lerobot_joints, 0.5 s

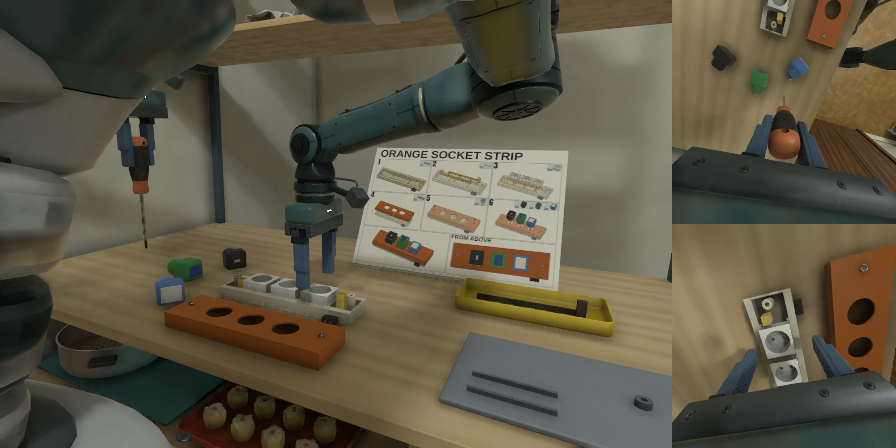R joints 77 19 -99 84 79 -76 -11, 470 -54 67, 0 -2 -100, -98 20 0, 76. L joints 102 55 -101 97 97 -88 123, 478 281 245, 0 -2 -100, -99 15 0, 33. Torso joints 451. Base. Camera -140 -244 281, 95 25 -20, 25 -97 1
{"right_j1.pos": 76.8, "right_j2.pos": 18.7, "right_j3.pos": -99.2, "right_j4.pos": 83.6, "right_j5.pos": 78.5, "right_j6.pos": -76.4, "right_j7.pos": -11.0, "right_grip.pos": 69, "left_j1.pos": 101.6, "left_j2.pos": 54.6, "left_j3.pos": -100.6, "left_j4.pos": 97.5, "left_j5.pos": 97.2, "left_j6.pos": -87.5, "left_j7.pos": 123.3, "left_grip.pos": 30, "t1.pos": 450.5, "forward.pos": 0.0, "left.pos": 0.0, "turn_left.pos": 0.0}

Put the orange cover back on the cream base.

{"right_j1.pos": 76.1, "right_j2.pos": 18.4, "right_j3.pos": -101.1, "right_j4.pos": 102.1, "right_j5.pos": 73.5, "right_j6.pos": -78.2, "right_j7.pos": 8.9, "right_grip.pos": 93, "left_j1.pos": 101.6, "left_j2.pos": 54.6, "left_j3.pos": -100.6, "left_j4.pos": 97.5, "left_j5.pos": 97.2, "left_j6.pos": -87.5, "left_j7.pos": 123.3, "left_grip.pos": 0, "t1.pos": 450.7, "forward.pos": -0.2, "left.pos": -0.1, "turn_left.pos": 0.0}
